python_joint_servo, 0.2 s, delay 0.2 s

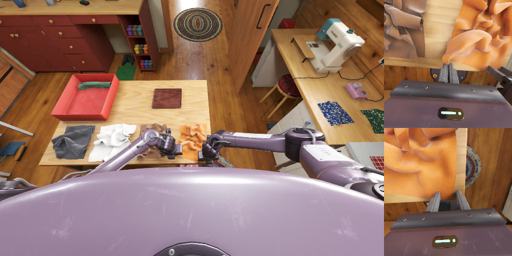R joints 43 26 -99 81 -48 -37 132, 312 -86 14, 5 1 -100, 3 -100 0, 40. L joints 8 28 -46 93 -55 -60 104, 328 99 71, 9 -5 -99, 3 -100 6, 3. Torso joints 944. Base. Head 0 63. Camera 93 0 838, 46 0 -89, 0 -100 0
right.servo_j([0.744, 0.457, -1.729, 1.419, -0.835, -0.649, 2.306])
right.gripper.move(0.040)
left.servo_j([0.143, 0.497, -0.805, 1.632, -0.969, -1.054, 1.808])
left.gripper.move(0.003)
torso.move(0.944)
base.move(0.000, 0.000, 0.000)
head.move(-0.001, 1.100)

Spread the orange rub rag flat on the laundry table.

right.servo_j([0.741, 0.447, -1.728, 1.410, -0.840, -0.656, 2.310])
right.gripper.move(0.033)
left.servo_j([0.143, 0.497, -0.804, 1.631, -0.970, -1.054, 1.808])
left.gripper.move(0.004)
head.move(0.000, 1.099)
